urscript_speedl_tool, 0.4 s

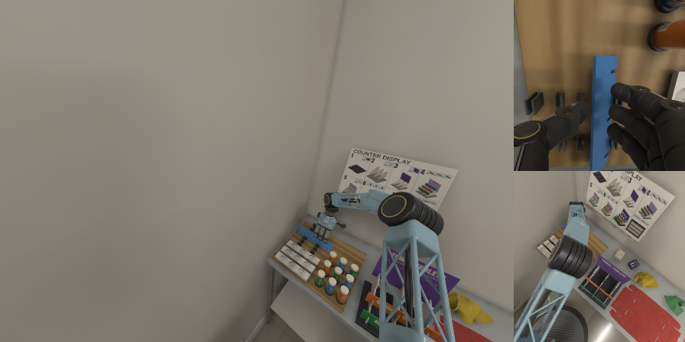R 425 873 780, -5 100 -5, -69 -8 -72, 24, tips 0 -25 176, 30 23 178, 0 22 178, -30 22 178. Base. Camera 953, 0 46 89, 100 0 0

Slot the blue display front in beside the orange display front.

speedl(in_tool([0.001, -0.003, 0.006, 0.00, 0.00, 0.02]), a=5)
rq_move(214)
set_thumb([0.000, 0.000, 0.000])
set_index([0.000, 0.000, 0.000])
set_middle([0.000, 0.000, 0.000])
set_ring([0.000, 0.000, 0.000])
set_base([0.000, 0.000, 0.000])
